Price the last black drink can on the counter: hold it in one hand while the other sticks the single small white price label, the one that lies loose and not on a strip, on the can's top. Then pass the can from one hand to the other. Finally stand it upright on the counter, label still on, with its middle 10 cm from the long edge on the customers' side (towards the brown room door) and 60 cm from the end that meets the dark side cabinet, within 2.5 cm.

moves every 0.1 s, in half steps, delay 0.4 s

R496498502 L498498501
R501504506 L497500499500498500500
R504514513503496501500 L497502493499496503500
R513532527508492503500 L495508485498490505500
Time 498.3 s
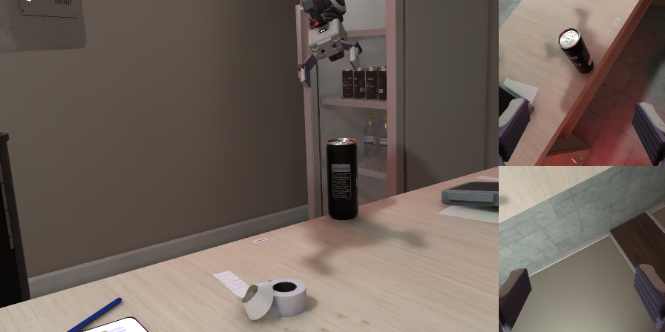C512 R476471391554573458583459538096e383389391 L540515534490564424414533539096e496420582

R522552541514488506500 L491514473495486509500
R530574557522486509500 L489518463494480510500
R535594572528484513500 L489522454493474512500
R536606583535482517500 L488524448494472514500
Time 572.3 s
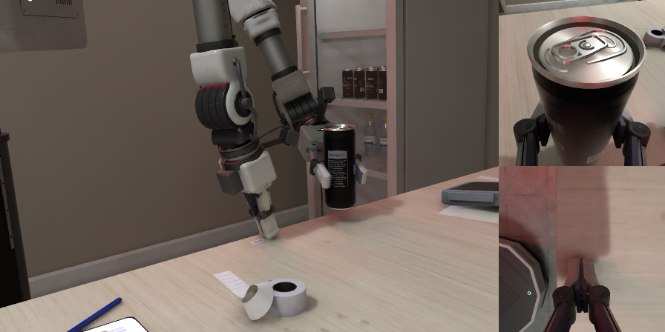C512 R503570465525595518559500419000e474441458 L536554477520538410402500479050e490464545

hold
hold
R488510497
hold
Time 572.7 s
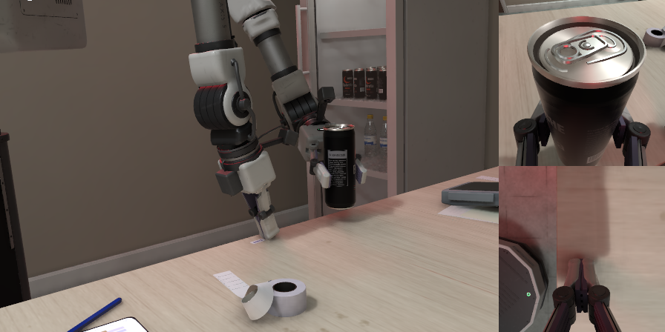C512 R503570465526595519559500419000e474441458 L536554477520538410402500479050e490465545

hold
hold
hold
R488510497
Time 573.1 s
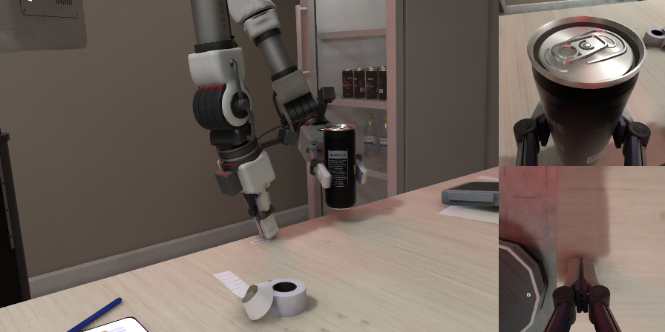C512 R503570465526595519559500419000e474441457 L536554477520538410402500479050e489465545

hold
R487510495
hold
hold
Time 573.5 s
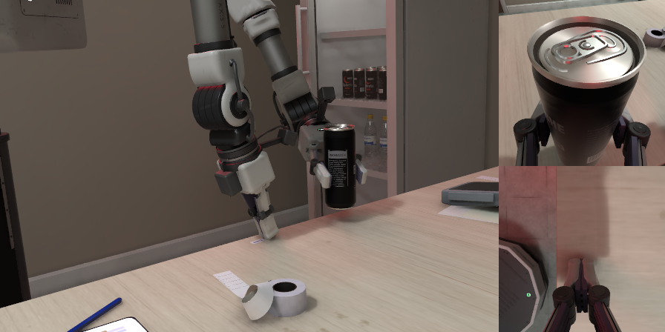C512 R503570465526595519559500419000e474441457 L536554477520538410402500479050e489465545

hold
hold
R488510497
hold
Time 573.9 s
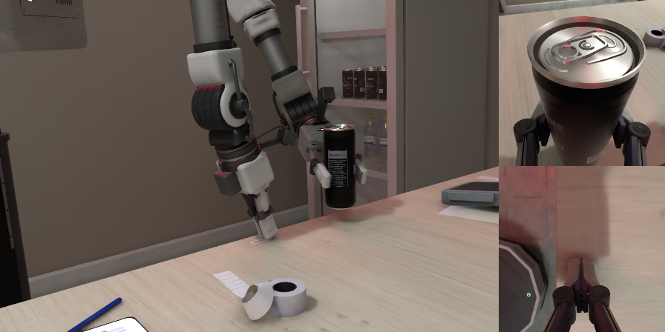C512 R502570465526595519559500419000e474441457 L536554477520538410402500479050e489465545

hold
hold
hold
R488510497
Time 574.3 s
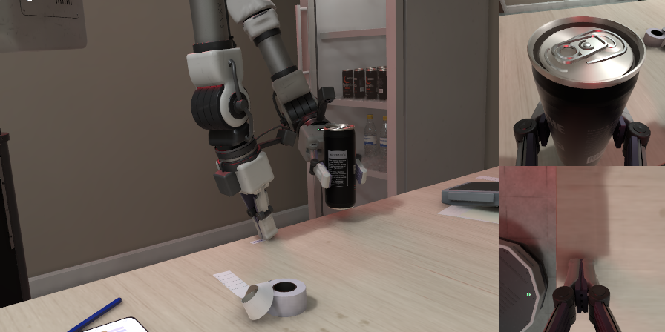C512 R502570464526595519559500419000e474441457 L536553477520538410402500479050e489465545

hold
hold
hold
R493506499
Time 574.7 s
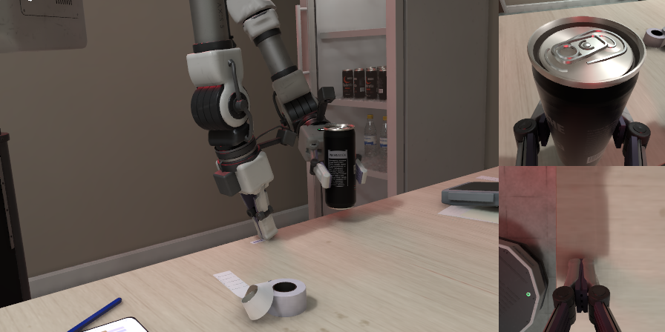C512 R502570464526595519559500419000e474441457 L536554477520538410402500479050e489465545

R496500502
R496492502
R496484502
R496482500492506497500
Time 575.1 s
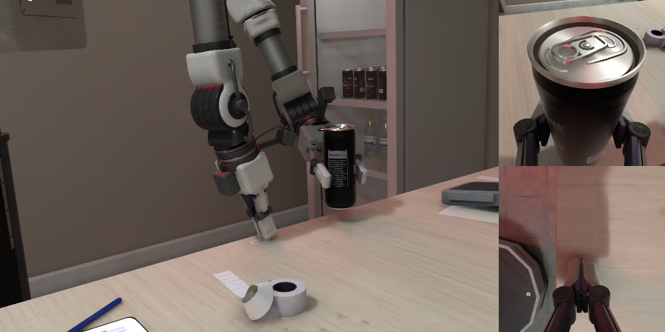C512 R502570464526595519559500419000e474441457 L536554477520538410402500479050e489465545

R496484497484514494500
R496490495482530500500
R497494493485548505500
R497496490493566512500
